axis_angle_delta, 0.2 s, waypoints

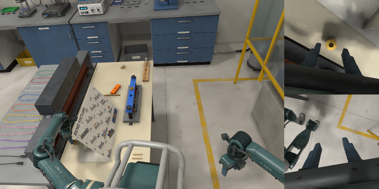R 339 -291 214, -2 0 -100, 64 -77 -2, 50. L 474 602 58, 0 0 -100, -86 -50 0, 50. Base. Camera -161 -89 1099, 71 22 -67, 22 -97 -9

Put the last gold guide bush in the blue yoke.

right position: 0.0 0.0 0.0
left position: 0.1 -0.1 -1.2
